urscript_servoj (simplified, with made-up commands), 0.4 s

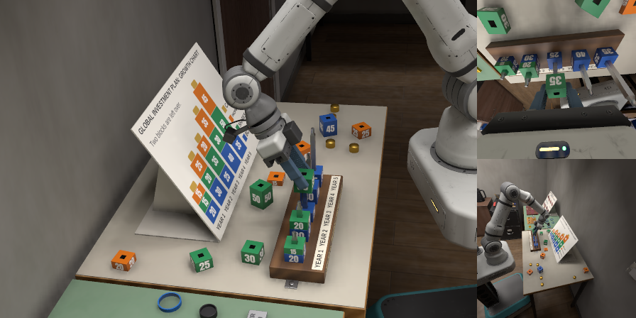R joints -9 27 109 14 72 20, 446 114 131, -47 16 -87, -31 -95 0, 36. Torso joints 454. Base. Camera 594 1162 861, -2 -84 -54, -99 8 -8
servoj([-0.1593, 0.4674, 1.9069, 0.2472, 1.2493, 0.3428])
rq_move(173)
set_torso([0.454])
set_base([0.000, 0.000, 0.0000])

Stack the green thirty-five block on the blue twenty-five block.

servoj([-0.1595, 0.5428, 1.9312, 0.2562, 1.1522, 0.3171])
rq_move(254)
set_base([0.000, 0.000, -0.0001])
